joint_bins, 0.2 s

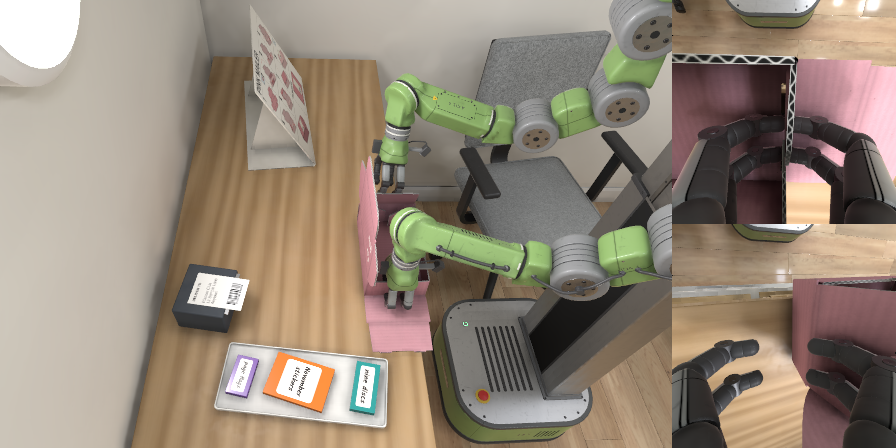R joints 13 -10 49 64 157 125 39, 506 -205 73, 11 33 -94, 0 94 34, 46, tips 19 -31 131, 18 31 130, -18 31 131, -18 -31 131. L joints -18 7 23 65 141 116 69, 506 58 -1, 1 0 -100, 1 100 0, 0, tips 18 9 129, 18 -6 129, -18 -7 129, -18 8 129. Torso joints 765. Base. Camera 721 608 976, -7 -61 -79, -100 5 5

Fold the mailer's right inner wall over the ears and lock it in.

113 127 122 133 134 117 148 94 128 128 128 128 128 128 128 128 128 128 128 128 128 128 128 128 128 128 128 0 128 128 128 128 128 128 128 128 128 128 128 128 128 128 128 128
